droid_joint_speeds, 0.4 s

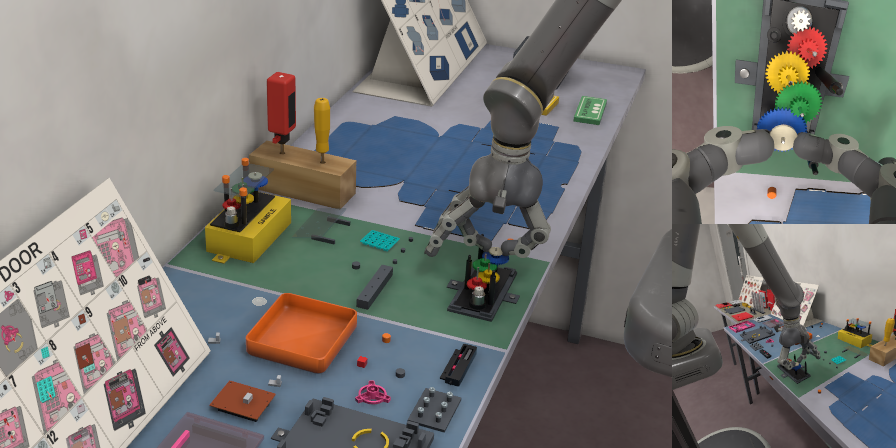R joints 38 20 21 134 -23 29 -22, 430 -122 63, 5 -1 -100, 98 18 4, 14, tips 0 -20 158, 30 100 174, 0 18 160, -30 100 174. Torso joints 732. Base. Camera -36 1360 1002, 39 -77 -50, -89 -46 1

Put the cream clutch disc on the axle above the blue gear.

[0.00, 0.00, 0.00, 0.00, 0.00, 0.00, 0.00, 0.88, 0.000, -0.013, 0.004, 0.000, 0.000, 0.000, 0.000, 0.019, 0.007, 0.000, 0.000, 0.000, 0.000, 0.000, 0.000, 0.000]
